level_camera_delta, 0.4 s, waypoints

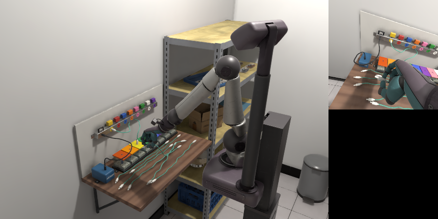R -88 790 1288, -27 94 -23, -68 -1 74, 0, tips 18 36 106, 19 56 108, 6 45 63, -10 43 56, -22 42 51. Base. Camera 1854, 0 41 91, 100 0 0

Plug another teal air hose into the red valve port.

R493378499497535502500t502516491i503485490m500500500r499500500l500500500 B500500500
